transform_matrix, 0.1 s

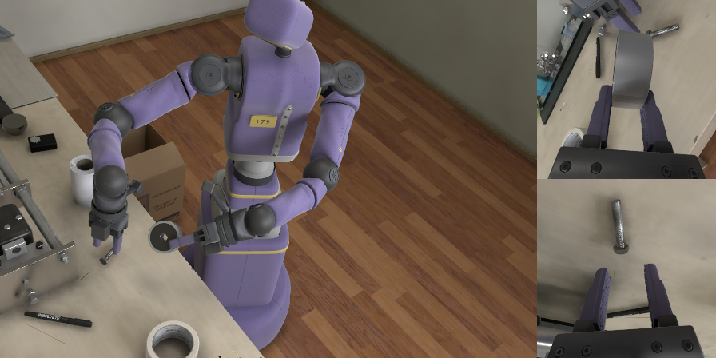R 379 -377 65, 7 -6 -100, 45 89 -3, 33. L 409 -233 107, 2 -92 -40, -62 30 -72, 26. Camera 1186 -302 1063, -70 21 -69, 13 98 16
right matrix: -0.893 0.446 0.065 0.379 0.443 0.895 -0.061 -0.377 -0.086 -0.026 -0.996 0.065; gripper: 0.033
left matrix: -0.786 -0.619 0.019 0.409 -0.262 0.304 -0.916 -0.233 0.561 -0.724 -0.401 0.107; gripper: 0.026

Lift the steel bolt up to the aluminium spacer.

right matrix: -0.874 0.484 0.045 0.380 0.477 0.872 -0.113 -0.382 -0.094 -0.077 -0.993 0.048
left matrix: -0.747 -0.665 0.011 0.408 -0.269 0.287 -0.919 -0.234 0.608 -0.689 -0.393 0.106; gripper: 0.000
